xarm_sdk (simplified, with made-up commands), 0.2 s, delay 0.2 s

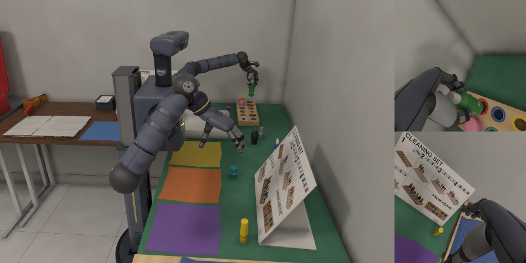R 299 -419 356, 0 0 -100, 100 0 0, 96, tips 15 -12 123, 21 106 124, 4 106 125, -13 107 122, -28 104 102. L 490 709 182, 0 0 -100, -66 -75 0, 29, tips 16 -23 124, 24 -67 126, 7 -67 125, -10 -43 56, -22 -42 51. Base. Camera 299 -1293 842, -7 89 -45, 100 8 -1
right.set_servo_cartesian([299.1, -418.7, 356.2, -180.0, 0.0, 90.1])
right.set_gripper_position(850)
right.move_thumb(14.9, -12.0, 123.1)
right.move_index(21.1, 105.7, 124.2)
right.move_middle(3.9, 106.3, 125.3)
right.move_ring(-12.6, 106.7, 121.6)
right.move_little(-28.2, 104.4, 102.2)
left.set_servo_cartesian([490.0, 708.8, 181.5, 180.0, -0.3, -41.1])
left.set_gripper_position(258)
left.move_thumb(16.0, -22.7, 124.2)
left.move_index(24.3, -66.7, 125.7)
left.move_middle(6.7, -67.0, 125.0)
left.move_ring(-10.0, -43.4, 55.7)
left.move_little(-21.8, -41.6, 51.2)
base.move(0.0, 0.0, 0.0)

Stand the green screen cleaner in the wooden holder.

right.set_servo_cartesian([299.2, -419.0, 356.1, -180.0, 0.0, 90.1])
left.set_servo_cartesian([491.9, 781.1, 155.2, 180.5, -0.4, -35.2])
left.set_gripper_position(128)
left.move_thumb(16.2, -35.7, 121.3)
left.move_index(22.9, -58.1, 123.9)
left.move_middle(6.5, -61.8, 123.3)
left.move_ring(-10.1, -43.7, 55.5)
left.move_little(-21.1, -40.8, 52.0)
